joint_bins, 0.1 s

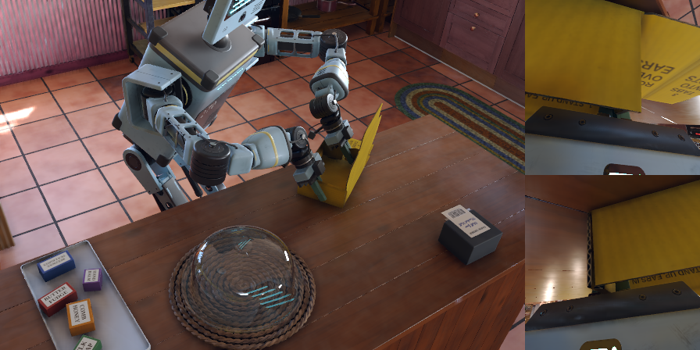R joints 120 37 -102 111 53 -71 82, 577 -141 24, 57 3 -82, -4 100 1, 9. L joints 121 26 -104 105 53 -73 90, 589 86 21, 59 1 -81, -2 100 0, 3. Torso joints 393. Base. Camera 936 -1363 1104, -33 71 -63, 89 45 5

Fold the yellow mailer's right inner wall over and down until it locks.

129 127 128 127 128 126 128 45 128 130 128 129 128 129 127 0 128 128 128 128
